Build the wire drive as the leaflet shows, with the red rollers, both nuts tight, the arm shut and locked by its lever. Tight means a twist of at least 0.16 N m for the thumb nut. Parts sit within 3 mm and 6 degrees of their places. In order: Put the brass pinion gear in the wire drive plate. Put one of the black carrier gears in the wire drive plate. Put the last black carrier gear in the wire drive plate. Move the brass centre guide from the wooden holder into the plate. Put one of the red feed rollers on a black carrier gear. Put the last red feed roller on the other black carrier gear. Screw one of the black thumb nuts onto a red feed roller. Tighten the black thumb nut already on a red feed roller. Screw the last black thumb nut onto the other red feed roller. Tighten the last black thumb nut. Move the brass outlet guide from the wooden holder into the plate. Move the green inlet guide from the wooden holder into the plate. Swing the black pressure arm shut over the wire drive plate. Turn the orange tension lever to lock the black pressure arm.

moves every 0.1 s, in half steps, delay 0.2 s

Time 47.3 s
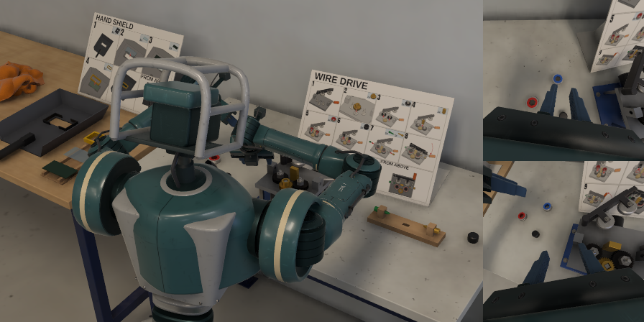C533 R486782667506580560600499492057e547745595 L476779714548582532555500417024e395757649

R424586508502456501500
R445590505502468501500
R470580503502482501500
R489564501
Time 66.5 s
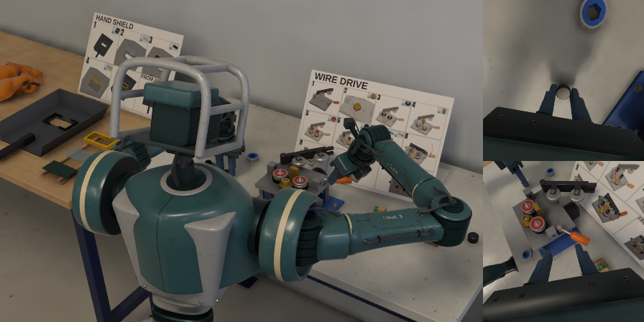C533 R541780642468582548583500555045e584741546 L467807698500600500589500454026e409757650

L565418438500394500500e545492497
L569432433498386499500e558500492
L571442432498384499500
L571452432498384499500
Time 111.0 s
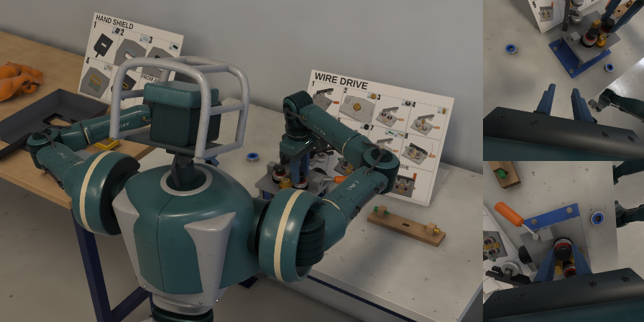C533 R517786653501600499435500424032e556739590 L461779671557582508514500401031e360743639

R500496500499416502500
R500498500499394502500
R500500500500380500500
R499500502500380500500
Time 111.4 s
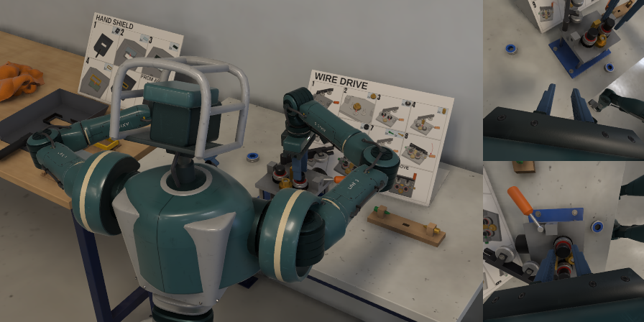C533 R517784653500600499465499406032e556738590 L461779671557582508514500401031e360743639

R500500500499378502500
R500500500499380502500
R502500501499380502500
R500500500499380502500
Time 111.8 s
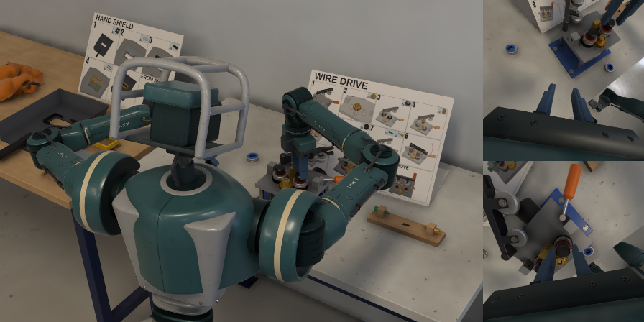C533 R517784653501600499557498418032e556736590 L461779671557582508514500401031e360743639

R500500500499378502500
R500500500500380503500
R500500500500380503500
R500500500500380500500
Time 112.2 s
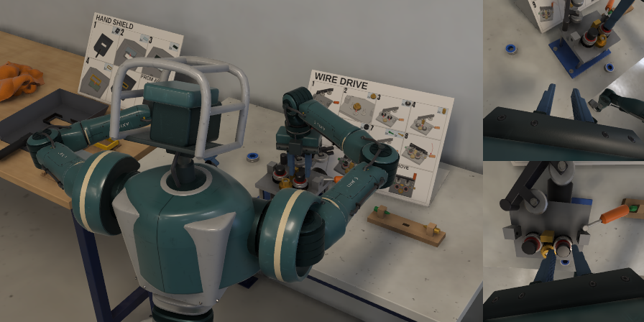C533 R517784653501600498598499479032e556736590 L461779671557582508514500401031e360743639

R500500500500378500500
R500500500499378502500
R500500500499382502500
R500500500499380502504
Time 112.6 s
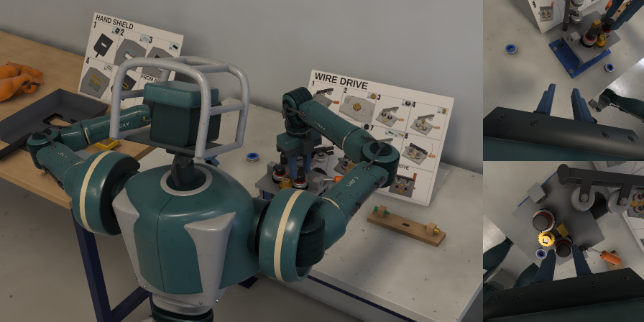C533 R517784653501600499579500561032e556735590 L461779671557582508514500401031e360743639

R500500500499378502500
R500500500499380502500
R500500500500380503500
R500500500499382502500
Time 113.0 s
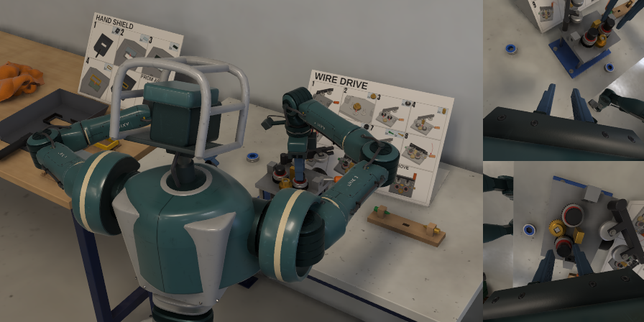C533 R517784653501600499495501600036e556734590 L461779671557582508514500401031e360743639

R500500500499400502500
R500500500500426500500
R500502500500458500500
R500504500500484500500
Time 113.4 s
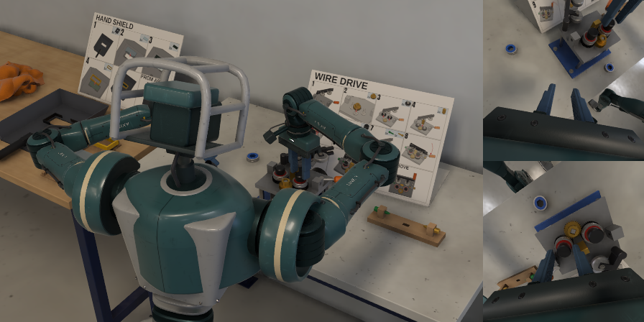C533 R517784653501600499432501573036e556734590 L461779671557582508514500401031e360743639

R500510500
R500516500500500500478
R501512498
hold
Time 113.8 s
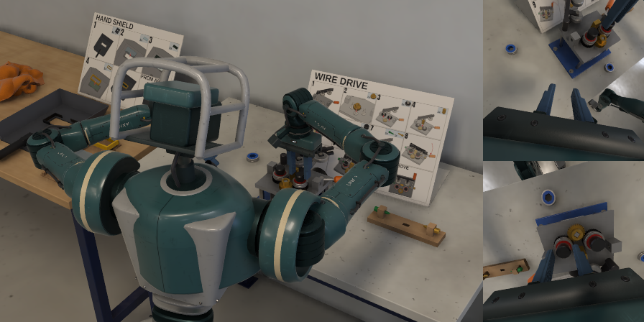C533 R517784653501600499419501559036e557734590 L461779671557582508514500401031e360743639

hold
R500500500500506500500
R500500500500526500500
R500500500500554500500
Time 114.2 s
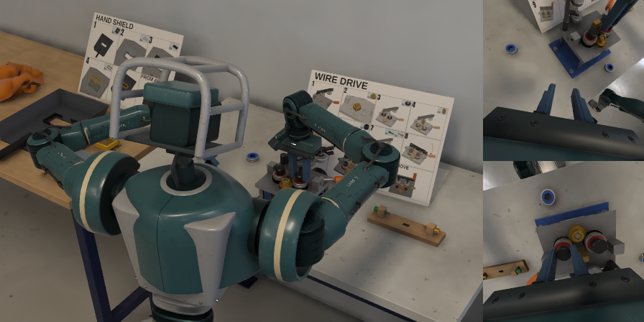C533 R517786653501600499420501559027e557735590 L461779671557582508514500401031e360743639

R500500500501586498500
R501502498501608498500
R501502498501618498500
R501502498498620499500
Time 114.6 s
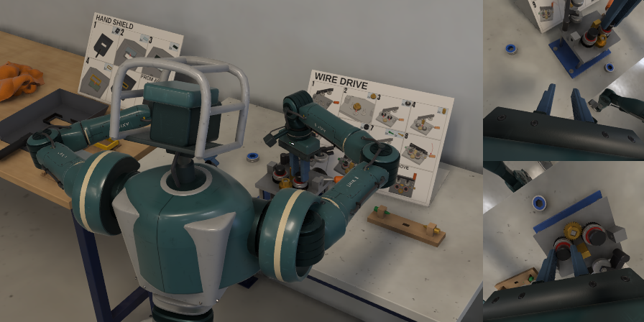C533 R517786653500600499445501584027e557735590 L461779671557582508514500401031e360743639

R501502498500620500500
R501502498501620498500
R501502498500620497500
R501502498500620497500
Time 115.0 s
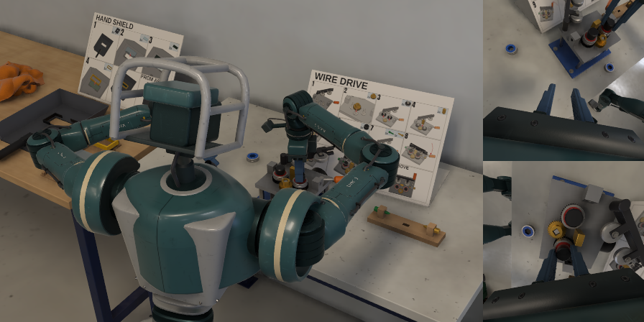C533 R517786653500600499527501596027e557736590 L461779671557582508514500401031e360743639

R501502498500620497500
R501502498500620497500
R501502498500620497500
R500502497500620497500
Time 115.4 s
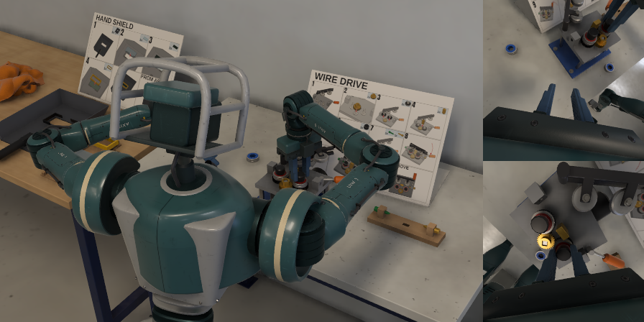C533 R517786653500600499591500542027e556737590 L461779671557582508514500401031e360743639

R500502497500622497500
R500502497500622497500
R500502497500620497500
R500502497498620496500
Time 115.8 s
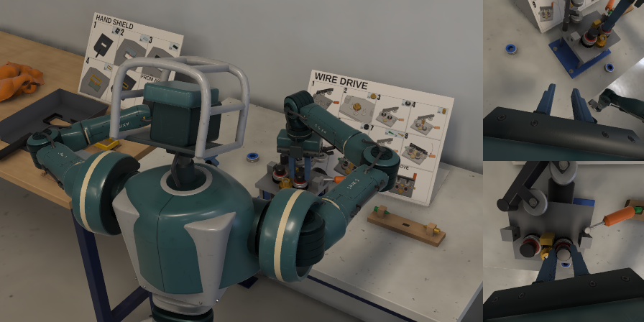C533 R517786653500600500586500449027e557738590 L461779671557582508514500401031e360743639

R500502497497622497500
R500502497498622499500
R498502499498620499500
R498502499498618499500
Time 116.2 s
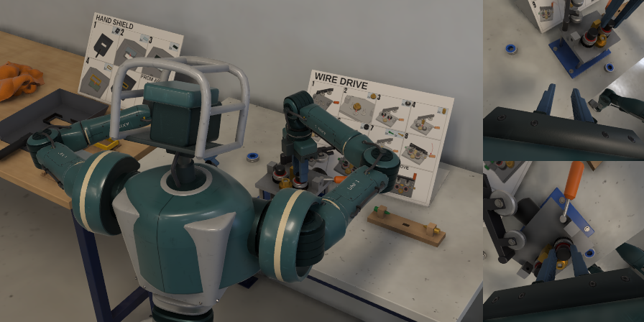C533 R517786653500600500528500404027e557739590 L461779671557582508514500401031e360743639

R498502499498600499500
R498502499498574499500
R498502499500542500500
hold
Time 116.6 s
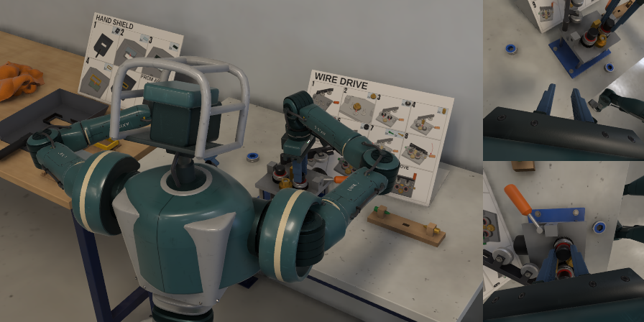C533 R517786653501600499445500417027e556740590 L461779671557582508514500401031e360743639

hold
hold
R500502500500500500510
R500502500499500502505
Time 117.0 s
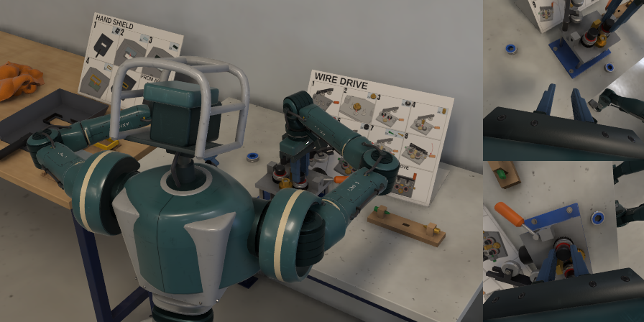C533 R517786653501600499435500424027e556740590 L461779671557582508514500401031e360743639

hold
R500498500500498500500
R500494500
R500486500
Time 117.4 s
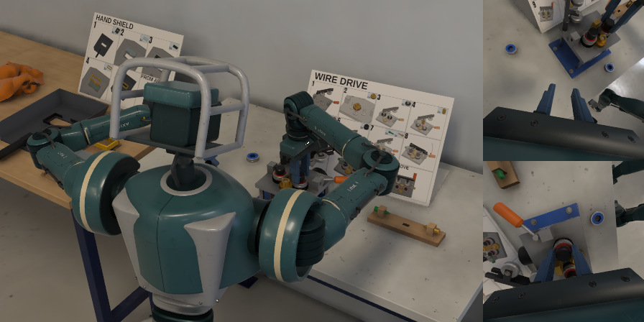C533 R517787653500600499435499424032e556740590 L461779671557582508514500401031e360743639

R499484502500486500500
R499488502500462500500
R500494500500434500500
R500498500499408502500
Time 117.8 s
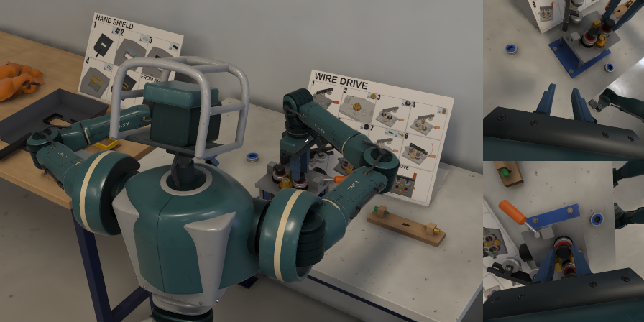C533 R517784653501600499440500420032e556739590 L461779671557582508514500401031e360743639

R500500500499392502500
R500500500499386502500
R500500500500384500500
R500500500500386500500
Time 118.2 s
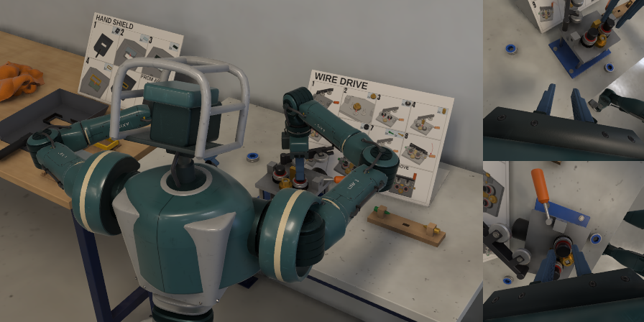C533 R517784653501600499514499401032e556738590 L461779671557582508514500401031e360743639

R500500500499386502500
R500500500499384502500
R500500500499386502500
R500500500499386502500
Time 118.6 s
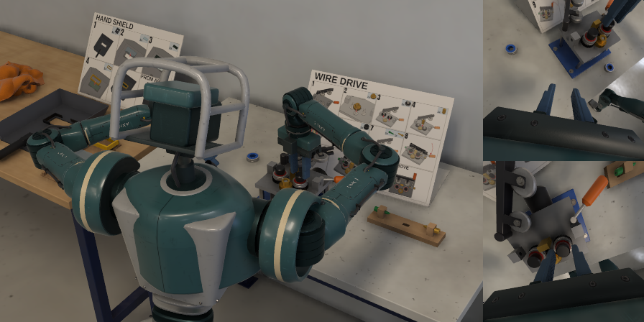C533 R517784653501600499582499442032e556736590 L461779671557582508514500401031e360743639

R500500500500386503500
R500500500500386503500
R500500500500384500500
R500500500500386500500
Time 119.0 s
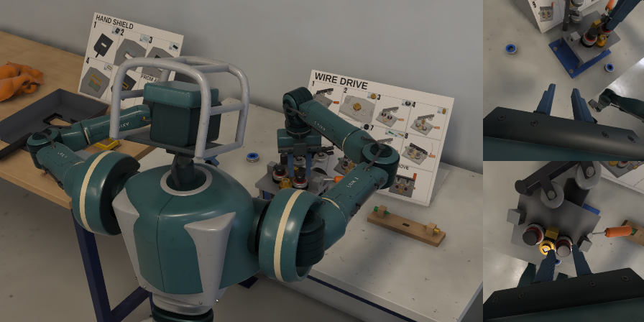C533 R517784653500600499598500520032e556736590 L461779671557582508514500401031e360743639

R500500500499386502500
R500500500499384502500
R500500500499384502500
R500500500499386502500
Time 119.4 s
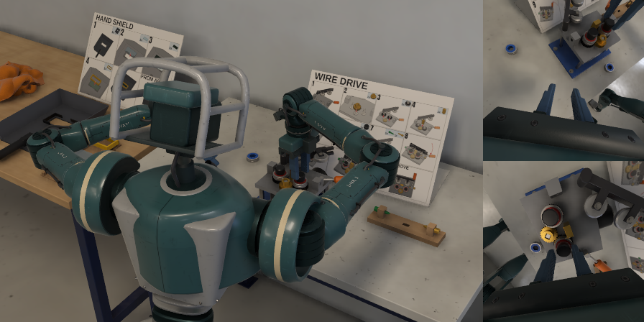C533 R517784653501600499552501585032e556735590 L461779671557582508514500401031e360743639

R500500500499386502500
R500500500499386502500
R500500500499384502504
R500500500500386503500
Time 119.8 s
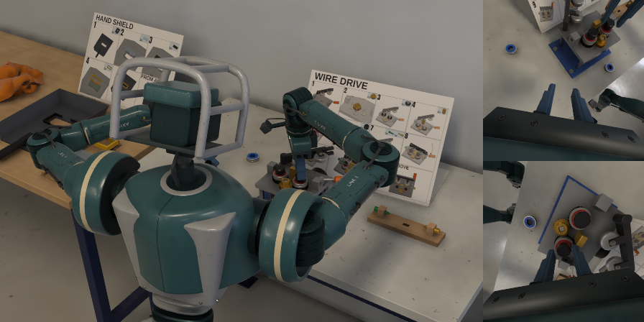C533 R517784653501600499473502596032e556735590 L461779671557582508514500401031e360743639

R500500500500384503500
R500500500500386500500
R500500500500396500500
R500500500500416500500
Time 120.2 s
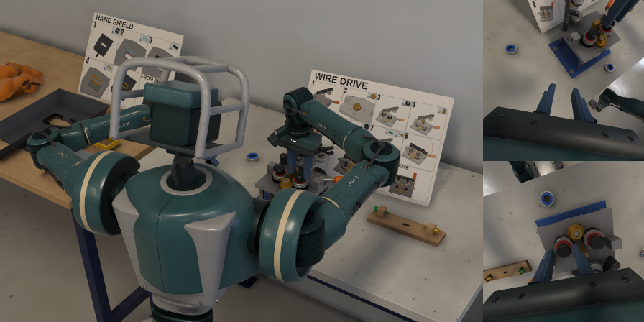C533 R517784653500600499411501546036e557734590 L461779671557582508514500401031e360743639

R500506500500444500500
R500516500500474500500
R500518500500492500478
hold
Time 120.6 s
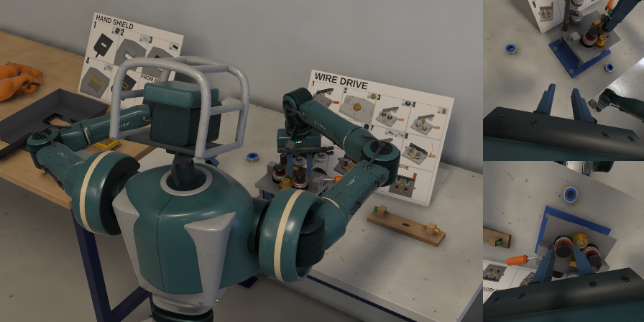C533 R517785653501600499400501504036e557735590 L461779671557582508514500401031e360743639

R500502500
hold
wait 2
R500500500500526500500
R500500500500556500500
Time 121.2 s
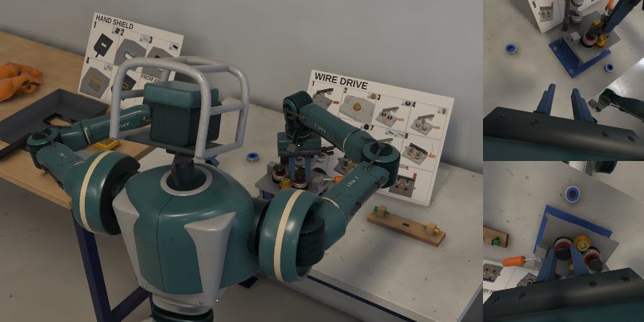C533 R517786653501600500400501504027e557735590 L461779671557582508514500401031e360743639

R500500500500586500500
R500500500500604500500
R500502500501614498500
R500502500500616497500
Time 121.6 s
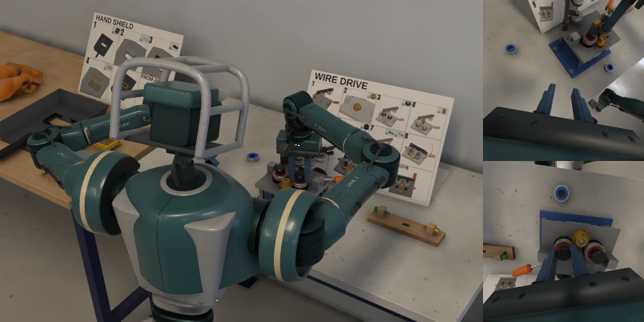C533 R517786653500600499412501547027e557736590 L461779671557582508514500401031e360743639

R501502498500618497500
R501502498500620500500
R501502498500616500500
R501502498500618497500
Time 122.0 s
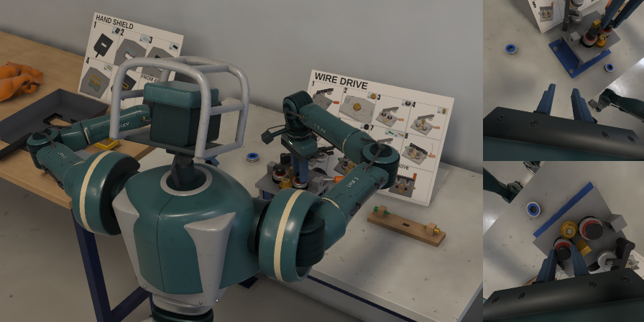C533 R517786653501600499466501594027e557736590 L461779671557582508514500401031e360743639

R501502498500618497500
R501502498500616497500
R501502498501616498500
R501502498501618498500
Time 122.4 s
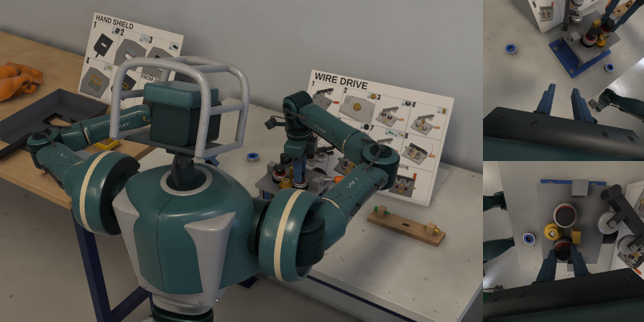C533 R517786653500600499547501589027e556737590 L461779671557582508514500401031e360743639

R501502498500618497500
R501502498500618497500
R500502497500618497500
R500502497500614497500
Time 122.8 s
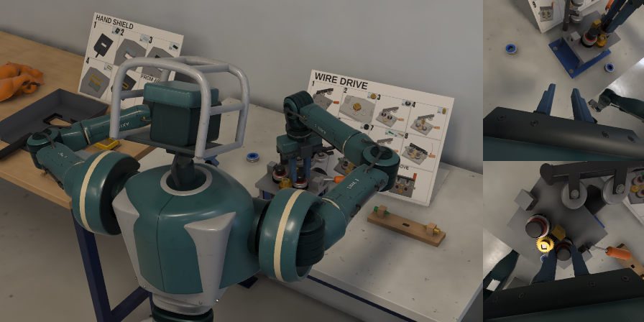C533 R517786653500600499597500526027e556738590 L461779671557582508514500401031e360743639

R500502497500598497500
R500502497500576497500
R501502498498544499500
hold
